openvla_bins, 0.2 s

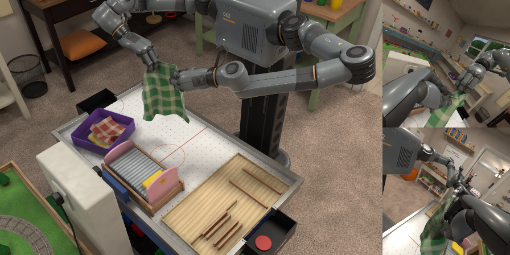R -143 -224 1257, 27 72 64, 80 21 -56, 4, tips 16 37 123, 24 57 125, 6 58 125, -14 58 122. L -50 -185 1196, -49 -26 83, 84 -39 37, 0, tips 15 -40 124, 24 -53 126, 6 -51 124, -13 -48 121. Base. Camera 1070, -4 -72 -69

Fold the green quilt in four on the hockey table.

128 128 128 128 128 128 88 128 124 128 128 132 127 128 130 128 128 130 128 128 128 128 128 128 128 0 128 128 128 128 128 128 128 128 128 128 128 128 128 128 128
